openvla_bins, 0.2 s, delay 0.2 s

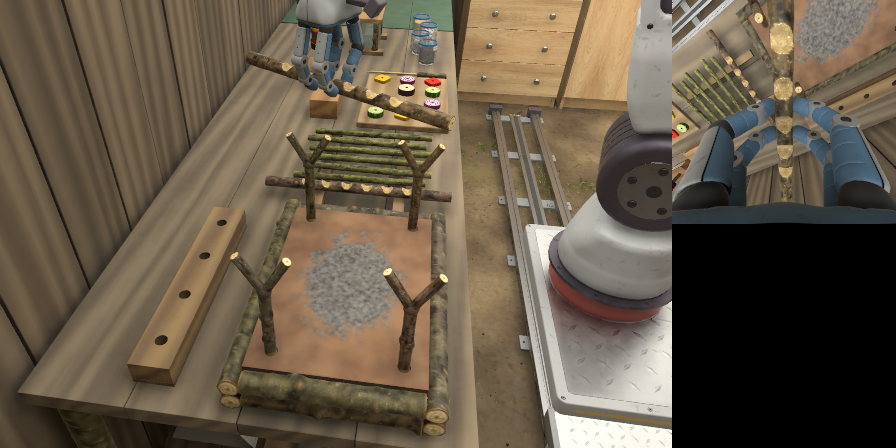R -10 -216 808, 0 78 62, -60 50 -62, 15, tips 19 -15 146, 18 16 146, -18 16 146, -18 -15 146. Camera 1435, 0 -79 -62

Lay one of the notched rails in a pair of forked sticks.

115 157 103 128 175 164 1 128 128 128 128 128 128 128 128 128 128 128 128
